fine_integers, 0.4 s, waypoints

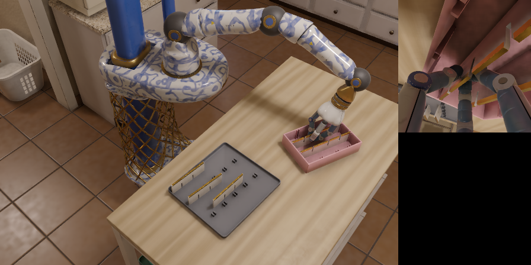R 611 -102 39, -32 -29 -91, 75 -66 -6, 0, tips 0 -11 146, 5 4 146, -6 4 146. Base. Camera 641 -1093 1085, -29 61 -74, 91 40 -2
61093,-10178,3859,26745,12345,-6275,46,0,-1077,14645,542,429,14582,-575,399,14599,0,0,0

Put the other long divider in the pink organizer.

61101,-10180,3885,26744,12345,-6271,722,0,-1438,14597,866,621,14550,-909,588,14571,12,16,1
